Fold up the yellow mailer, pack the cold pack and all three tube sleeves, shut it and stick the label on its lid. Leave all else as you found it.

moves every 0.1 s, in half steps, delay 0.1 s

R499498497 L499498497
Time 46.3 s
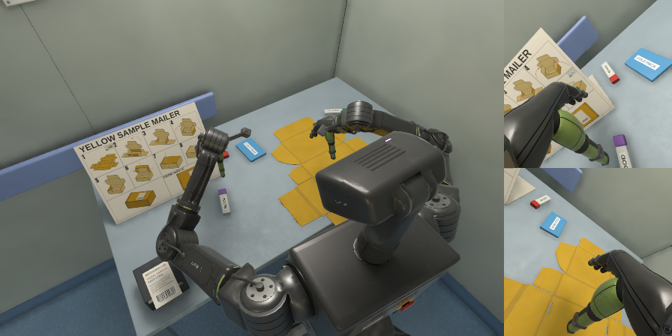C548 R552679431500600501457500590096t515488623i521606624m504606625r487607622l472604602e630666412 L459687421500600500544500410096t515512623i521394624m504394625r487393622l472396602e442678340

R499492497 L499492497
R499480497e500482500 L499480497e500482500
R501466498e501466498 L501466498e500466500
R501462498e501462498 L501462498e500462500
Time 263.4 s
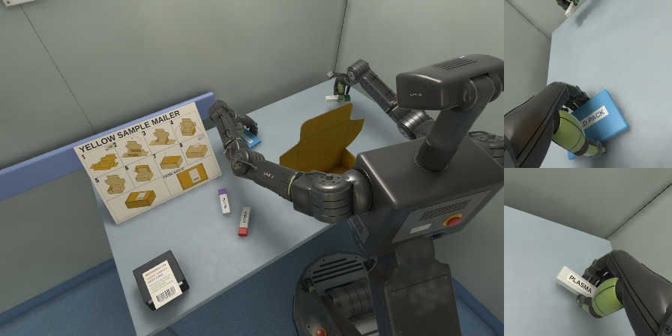C548 R592706532500600500488500599022t515527624i522565626m504565626r488564621l473560610e640681450 L482718486500600500427500432074t516498625i521409626m504409625r487409622l473412609e487674402

R546476451502464501500 L503448497500464500500
R545478453500466500500 L503452497500464500500
R544480452498464499500 L503454499501464498500
R544478452500464500500 L502456494501464498500
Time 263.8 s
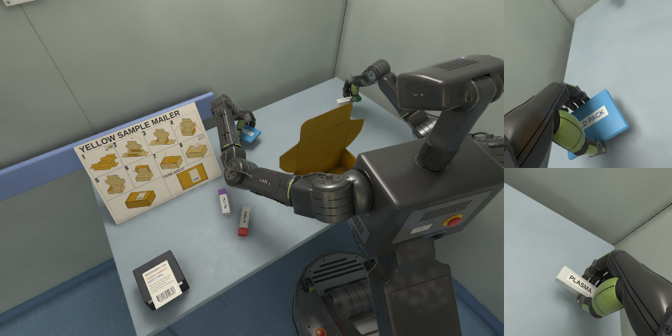C548 R601702522500600500463500593022t515527624i522565626m504565626r488564621l473560610e653687447 L482708486500600500447500415074t516498625i521409626m504409625r487409622l473412609e483675396

R544478452500464500500 L500458487500466500500
R544478452500464500500 L498464478500466500500
R544478452500464500500 L496470471500464500500
R544478452500464500500 L494472466500464500500
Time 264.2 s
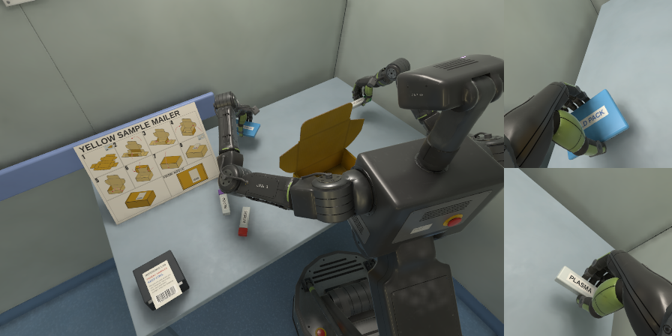C548 R609697513500600501440499580022t515527624i522565626m504565626r488564621l473560610e665688443 L481701482500600500471500404074t516498625i521409626m504409625r487409622l473412609e478676389

R544478452500466500500 L493474463500466500500
R544478452500466500500 L493474463500466500500
R544480452498464499500i498483494r500498500l499500499 L494474464498464499500t499471498m501509500r501505500
R543480454498464499500 L494472464498464499500
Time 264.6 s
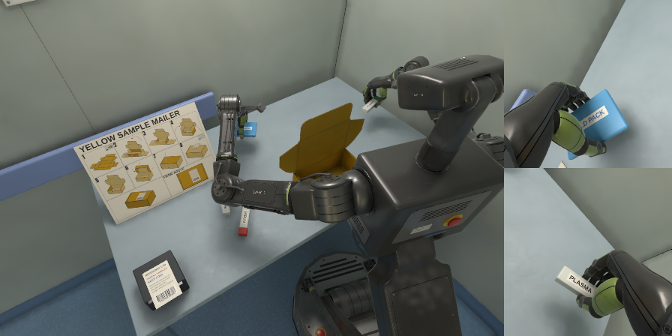C548 R618693503500600500422500562022t515527624i522565626m504565626r488564621l473560609e675688440 L480696475500600500498500400074t516498625i521409626m504409625r487409622l473412609e474676381

R541480458500468500500 L493472463500466500500
R526486471500480500500 L492474465500466500500
L493476467498468499500e487488482
L497484480498480499500
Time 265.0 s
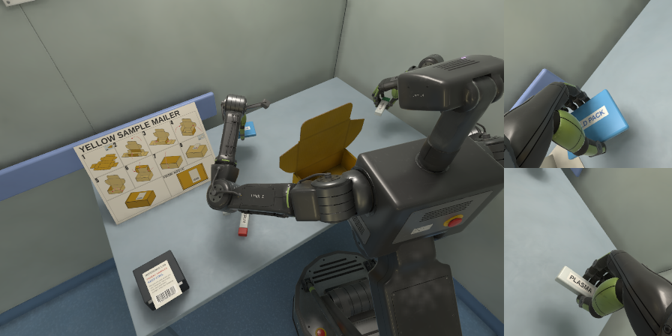C548 R624691497500600500413500550022t515527624i521565626m504565626r488564622l472560609e680687438 L478690467500600500523500403074t516498625i521409626m504409625r488409622l473412609e471675376

R500498500 L499492491500492500500
Rr500497499l501499500
hold
hold
hold
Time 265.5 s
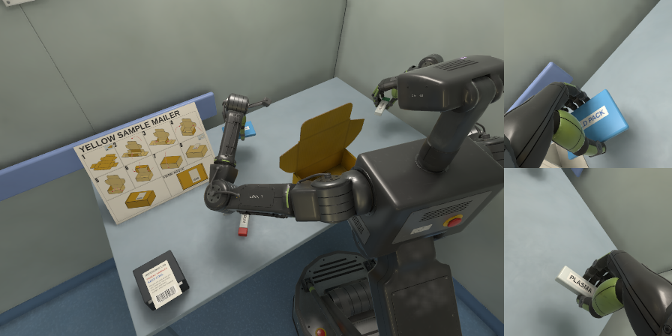C548 R624691497500600500413500550022t515527624i521565626m504565626r488564622l473559609e680687438 L478690466500600500526500404074t516498625i521409626m504409625r488409622l473412609e471674375

hold
L501498498
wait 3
B497499502
B487498509
Rt502527490l499500500 L501496496500500500500 B474495519
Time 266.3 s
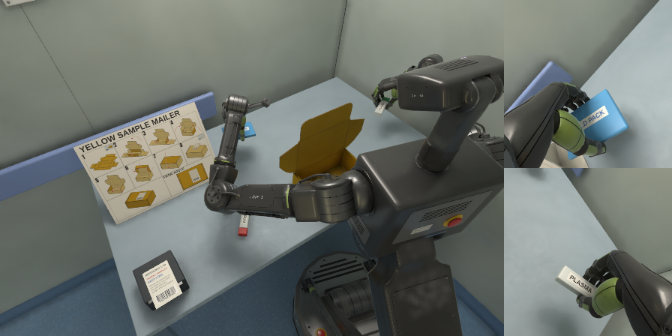C548 R623691496500600499413500549022t515527624i521565626m504565626r488564622l473559609e680687437 L477691464500600500527500404074t516498625i521409626m504409625r488409622l473412609e471674372

B461492528
B450489535
L507492494 B442487540
B439486543
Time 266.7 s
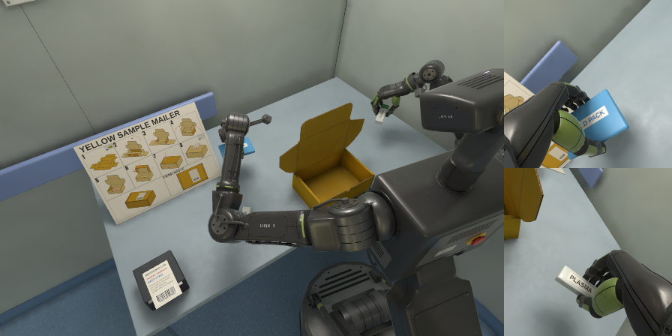C548 R619690479500600500408500540022t515527624i521565626m504565626r488564622l472560609e681687427 L477690432500600500537500407074t516498625i521409626m504409625r488409622l473412609e480674341

B441486543
B445487540
B452489535
B461492528
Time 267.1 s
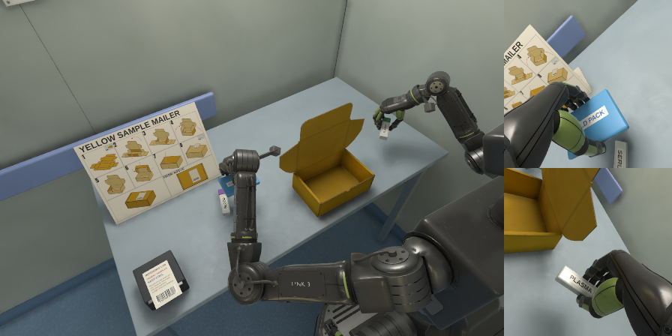C548 R616691459500600500404500529022t515527624i521565626m504565626r488564622l472560609e684687415 L481690396500600500547500412074t516498625i521409626m504409625r488409622l473412609e495674307

B474495519
B488498508
hold
hold
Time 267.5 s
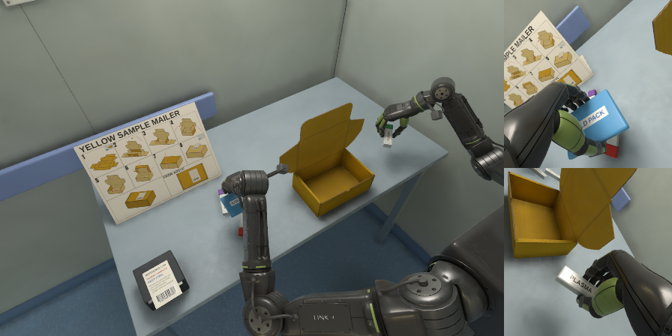C548 R616691454500600500403500525022t515527624i521565626m504565626r488564622l472560609e685687412 L483690386500600500551500414074t516498625i521409626m504409625r488409622l473412609e500674297

hold
hold
hold
L548494485
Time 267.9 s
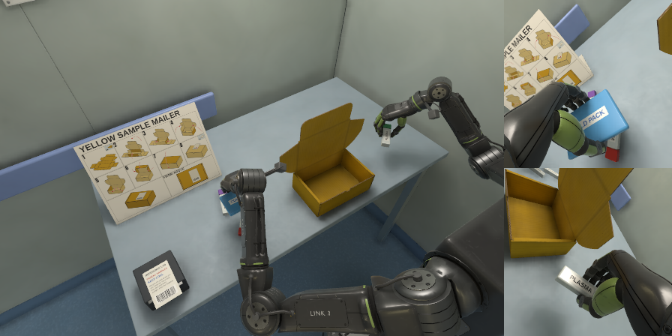C548 R616691454500600500403500525022t515527624i521565626m504565626r488564622l472560609e685687412 L483690386500600500551500414074t516498625i521409626m504409625r488409622l473412609e499674297

L590496478
L608496477
Rt501527491l501499500 L605494484
L602496509
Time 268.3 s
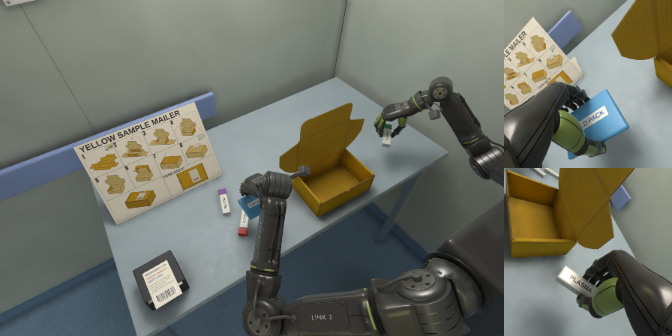C548 R616691454500600500403500525022t515527624i521565626m504565626r488564622l472560609e685687412 L503689382500600500551500414074t516498625i521409626m504409625r488409622l473412609e500677295

R500498500 L599498534498502499500
L597498550
L595496556500502500500
L594494558
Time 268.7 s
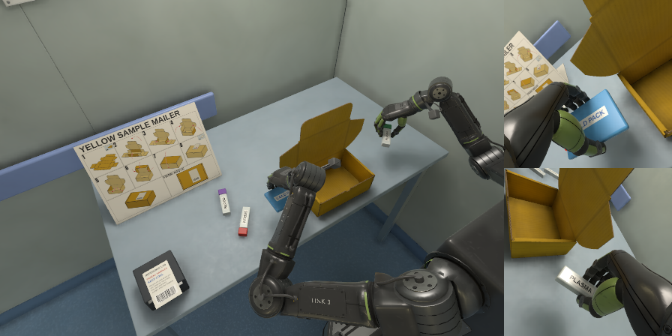C548 R615691454500600500403500525022t515527624i521565626m504565626r488564622l472559609e685687412 L523690392500600500550500413074t516498625i521409626m504409625r488409622l473412609e505680313

L594496558
L592496556
L592496556
L592498556
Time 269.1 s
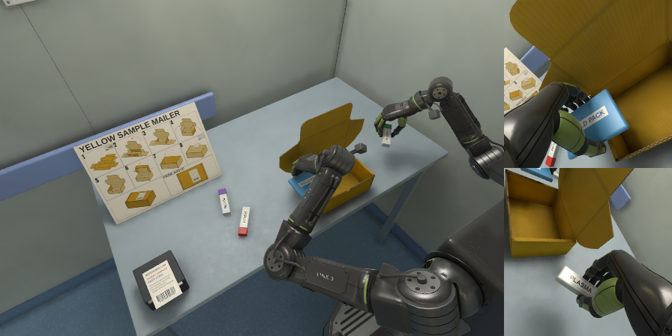C548 R616691454500600500403500525022t515527624i521565626m504565626r488564622l472559609e685687412 L543689405500600500550500413074t516498625i521409626m504409625r488409622l473412609e516681332

Ri500483494l499500500 L590500557500502500500
L577512550e551494556
L562530540e532492535
L534560524e508504506
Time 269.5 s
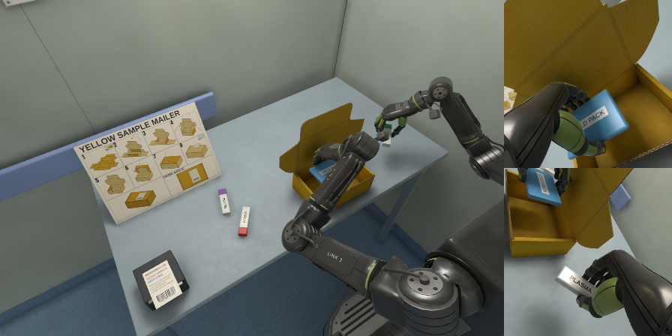C548 R616691455500600500403500525022t515527624i521565626m504565626r488564622l471560609e685687412 L560693417500600499549500413074t516498625i521409626m504409625r488409622l473412609e526680345

L509588511e498528482
L497604500e499546467
L497600498e503546465
L500568497e505530476
